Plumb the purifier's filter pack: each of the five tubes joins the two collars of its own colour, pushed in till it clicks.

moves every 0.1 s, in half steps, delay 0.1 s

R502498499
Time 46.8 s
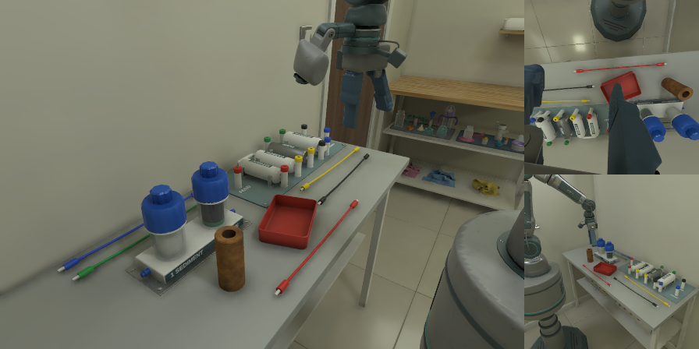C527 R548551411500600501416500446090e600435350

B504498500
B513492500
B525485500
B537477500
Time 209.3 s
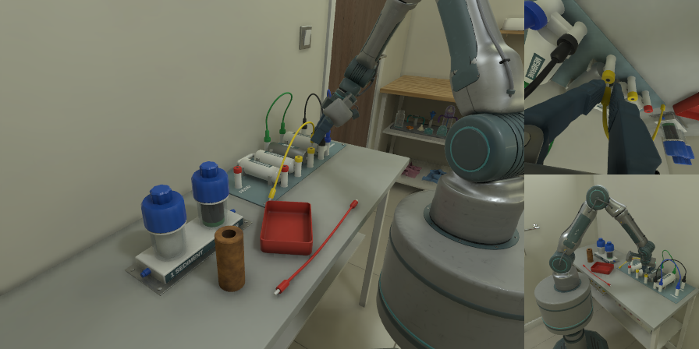C527 R546598505452588499493495400011e594471445

R499506498
R500508497
R500510497
R499512498
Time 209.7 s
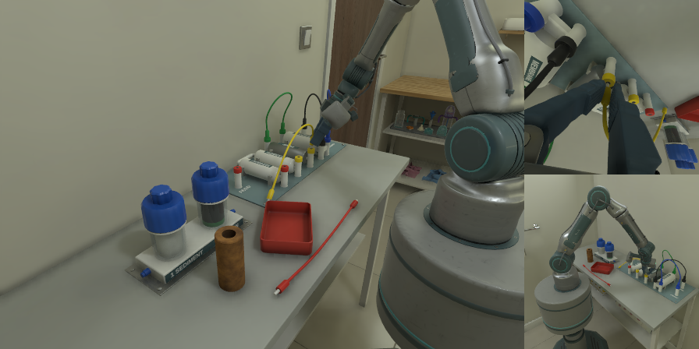C527 R546600505453588499493495400011e593471446

R499510498499500498500
R499508498
hold
hold
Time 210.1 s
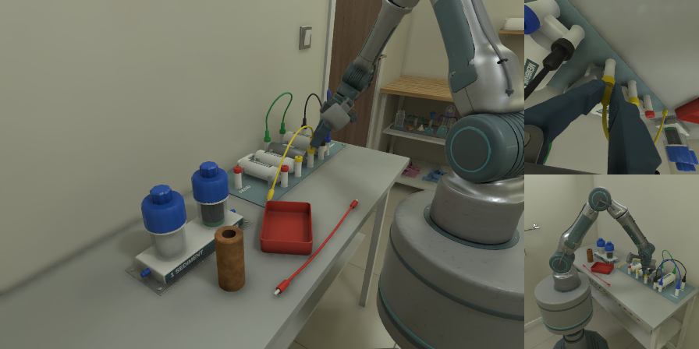C527 R546601505453588499493495400011e593472447

hold
R499508498
R498514497
R496520498499500498500
R496526498498500497500
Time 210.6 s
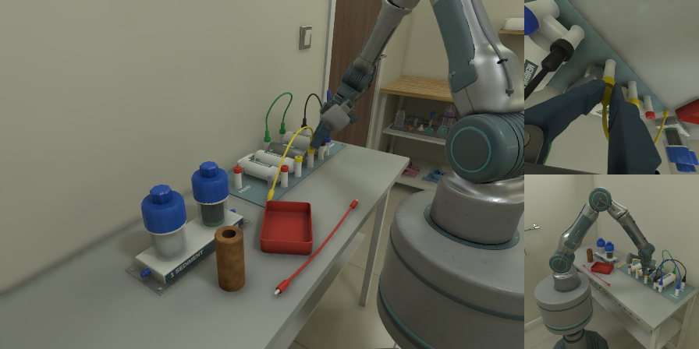C527 R546602505453588499493495400011e593473447

R496530498
R495530496499502496500
R496528498
hold
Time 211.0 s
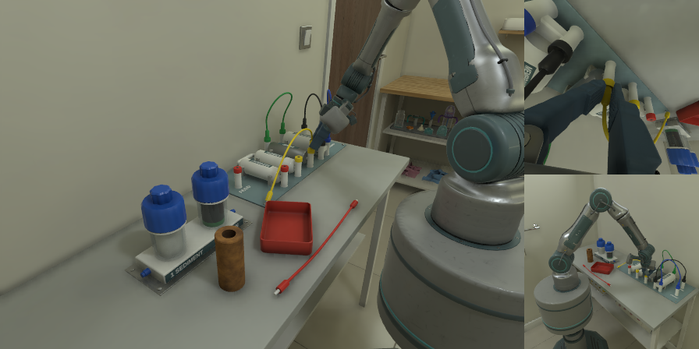C527 R545603505453588499492495400011e592473448

R496528498497500495500
hold
hold
R498520497498500497500
R498510497499500498500
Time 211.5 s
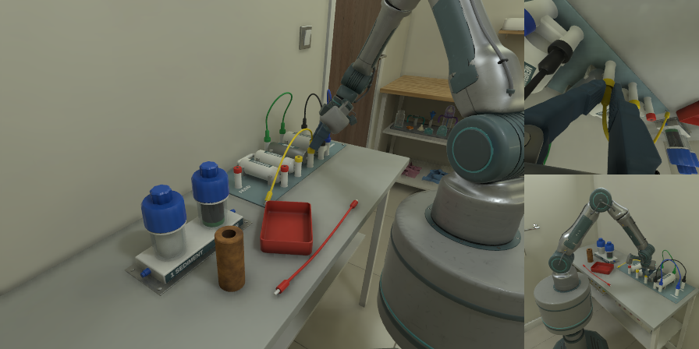C527 R545603505453588499493495400011e592474448

R500500497500500500500
R500492497501500502500
R500490497
hold
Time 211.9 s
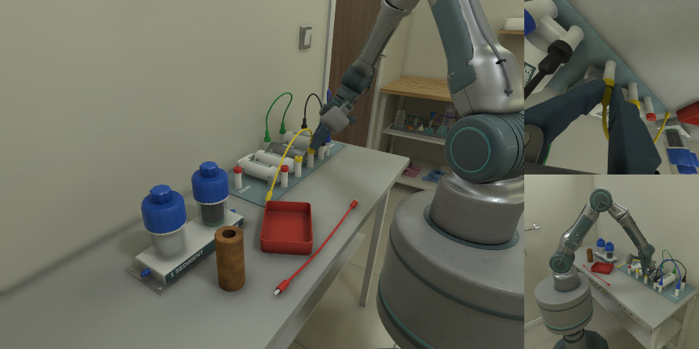C527 R545603505453588499493495400011e593473447

hold
R500490497501500502513
hold
hold
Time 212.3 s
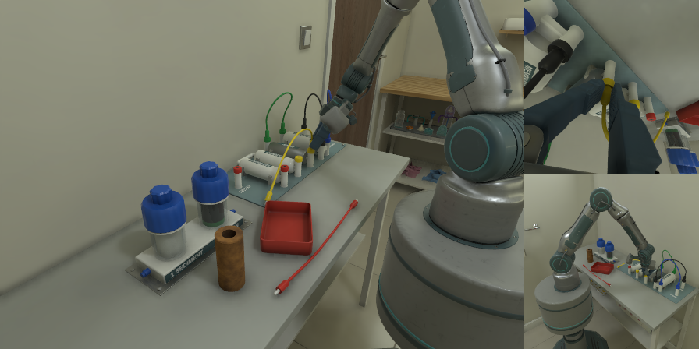C527 R545602505453588500493496400024e593472447

hold
R504498499
R510496497
R523490494499502498500
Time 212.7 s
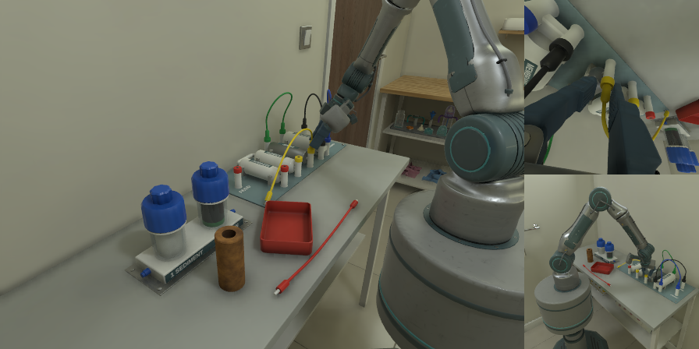C527 R546601505453588499493495400024e593472447

R533484488498508497500
R531480478497516495523
R517480466494524492500
R498486452492530489500
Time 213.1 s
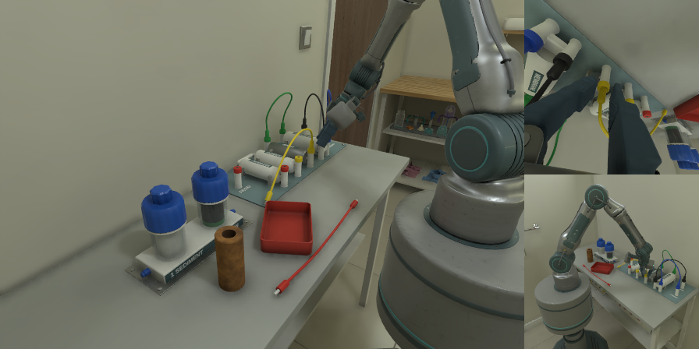C527 R552598501455589502482493402034e596468441

R480492438491534487500
R465496427490538490500
R457496423489538491500
R455498424487538492500
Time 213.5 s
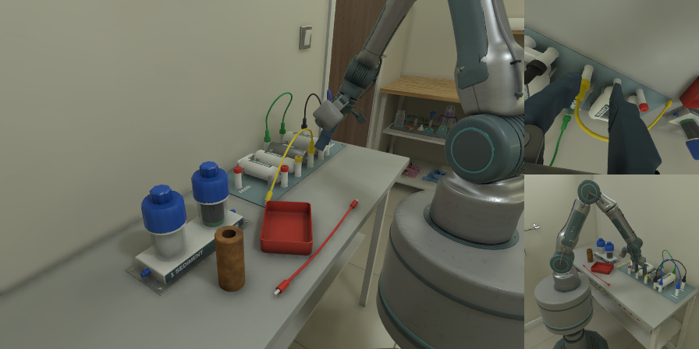C527 R546597488463593506457489410047e592463431

R458500427485538493500
R459500429485538496500
R458498431485538496500
R458500434483538497500
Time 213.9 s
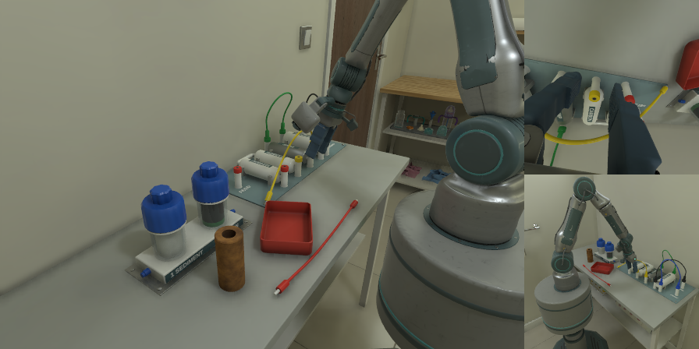C527 R537598474469595506435483426047e588461423

R459502439483536497500
R458502441482536498500
R456502443480536497500
R455502444480536497500
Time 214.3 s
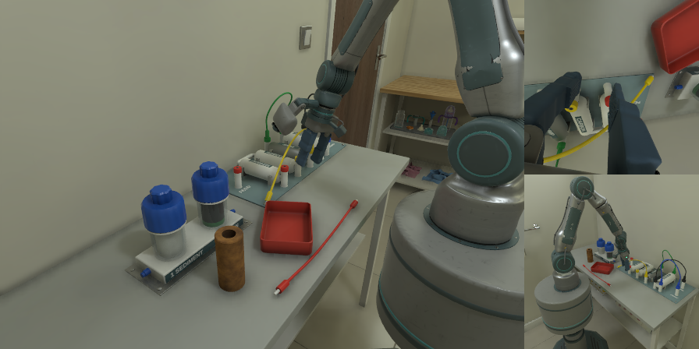C527 R528599462472596502418477448047e583460419

R453504448479536495500
R451504449478536496500
R449506453478536496500
R446506455478534496500
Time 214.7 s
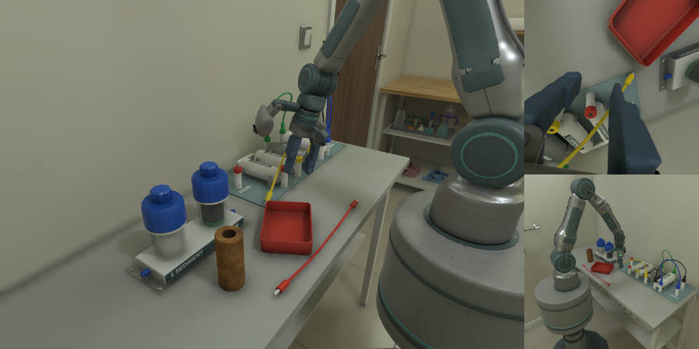C527 R518600452475597495407475474047e577462417

R441504456477532495500
R440504457475532493500
R439502460475532493500
R439502463474532491500
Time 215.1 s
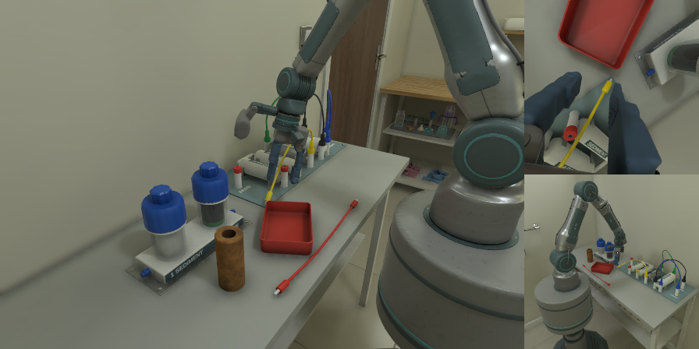C527 R506602443478596484402478500047e568466418

R438502465474530491500
R443502469473528490500
R451504473471528491500
R464506481471528491500
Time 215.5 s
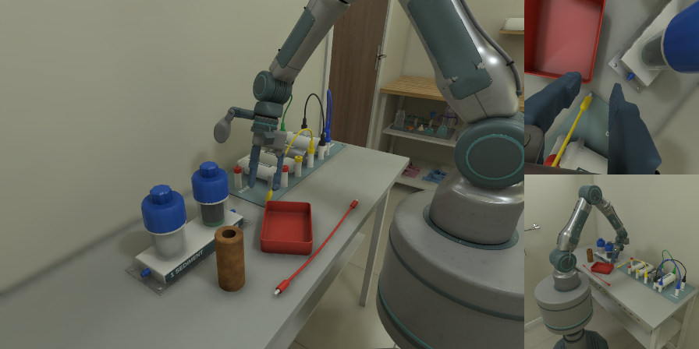C527 R494603437481594470404488524047e559472421

R477508489474526491500
R491508494477520492500
R500508497484514494500
R504504499489508498500
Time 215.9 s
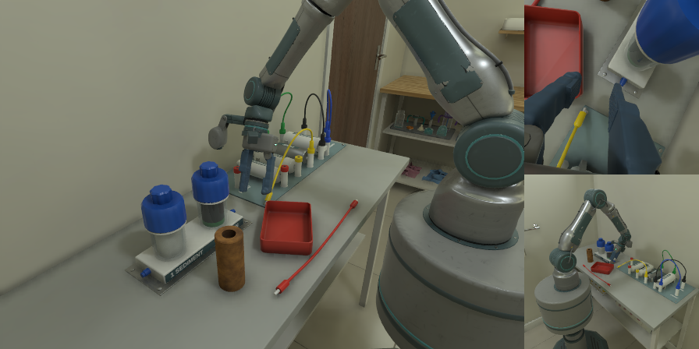C527 R490605435482589459408499539047e555477426

hold
hold
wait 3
R506498501
hold
